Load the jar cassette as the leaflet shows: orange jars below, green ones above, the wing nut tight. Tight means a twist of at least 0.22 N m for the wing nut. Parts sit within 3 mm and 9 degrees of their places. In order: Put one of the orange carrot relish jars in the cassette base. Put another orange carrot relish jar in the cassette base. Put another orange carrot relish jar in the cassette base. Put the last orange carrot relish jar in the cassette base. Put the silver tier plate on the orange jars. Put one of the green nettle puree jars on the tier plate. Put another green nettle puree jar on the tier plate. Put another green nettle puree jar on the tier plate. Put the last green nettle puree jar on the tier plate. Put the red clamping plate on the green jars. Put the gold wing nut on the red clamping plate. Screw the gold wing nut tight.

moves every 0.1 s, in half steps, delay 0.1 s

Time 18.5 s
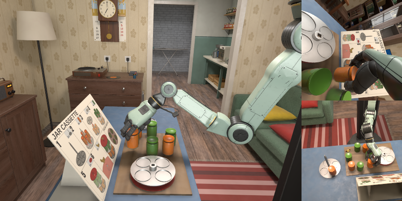C520 R481610448464587535430500428049t520523648i531592650m508589649r487549574e594597431

R515428558m499483495r500501497
R516450579500502500500
R516468594500506500500r500501497
R517484598500510500500
R517494598501510499500
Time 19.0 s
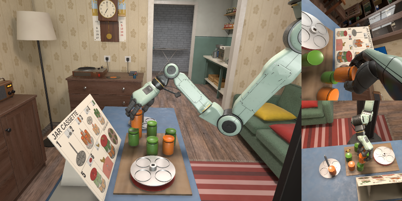C520 R485594467465587535428499430049t520523648i531592650m508589650r487550569e587593440

R517502598501512499500r500501498
R517506598500512500500
R518514596500512500500
R520518595503512500500
R520526592503512500500
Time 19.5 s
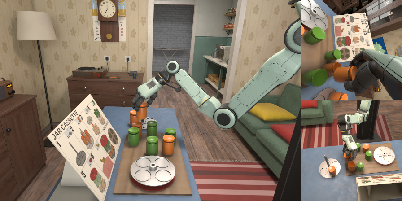C520 R490596495469587539421500438049t520523648i531592650m508589650r487551567e587590450

R520534589500512500500
R521544582500512500500
R522554574501510501500
R516560551503508500500
R511558528503506500500
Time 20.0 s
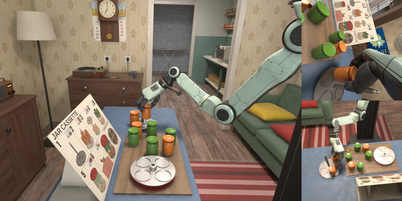C520 R496608518473587542416500446049t520523649i531592650m508589650r487551567e591589458

R504536510501504501500
R500512500
hold
hold
Rt501534491
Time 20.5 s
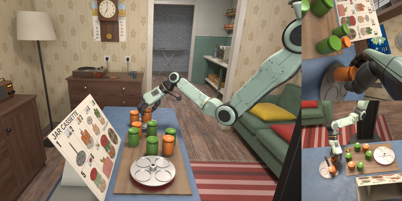C520 R496615520474587543414500448049t520523649i531592650m508589650r487551567e593590457

hold
R501510499
R504530496501500499500
R504538496
R501530499
R500516500
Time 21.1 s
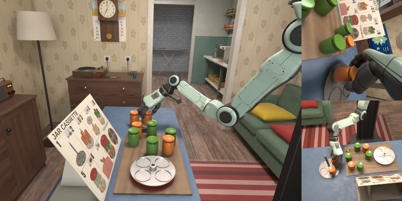C520 R497621520475587543414501448049t519523648i531592650m508589650r487551567e594591456

R501506499
hold
hold
hold
R500502500t501517497i499491499m500491498
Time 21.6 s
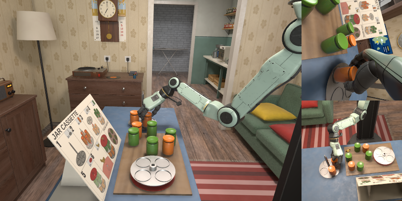C520 R497622520474586543414500449049t519523648i531592650m508589650r487551567e594591455

Rt501500500i500500501m500499500
R501500499t500499500i500501500m500501500
hold
Rt499500500i500501500m500501500
Ri500501500
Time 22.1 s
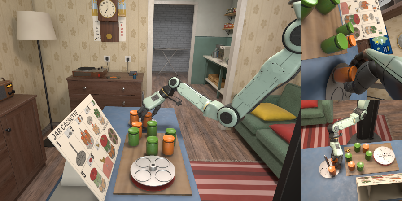C520 R497622520474586543414500449053t519520649i531594650m508591650r487551567e594591455

R500502500t500496500i500505500m500505500r500500501
R500500500t501491500i500507500m500509500r500498506
Rt501493500i500505500r500497509
R500486500499502499500i500501500m501503500r500498509
R500468500497504500500t501500500i500498500r500499506
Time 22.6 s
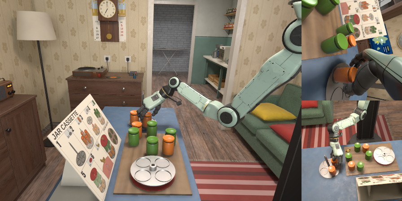C520 R497620520475587543414501449068t519513649i531600650m508600650r487548575e594591456

R503448489496512499500t500501500r500500504
R507434473492520494500m500499500
R512430461487528493500
R518436452485532493500
R522448445483532494500
